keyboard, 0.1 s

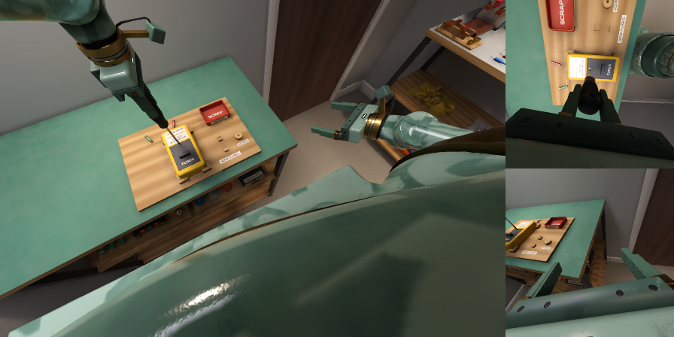R 229 418 362, -68 44 59, 65 -2 76, 110. L -244 310 301, 1 100 0, 33 0 -94, 32. Camera 536, 0 91 41, 100 0 0

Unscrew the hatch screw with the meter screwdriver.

L> r3 e6 x9
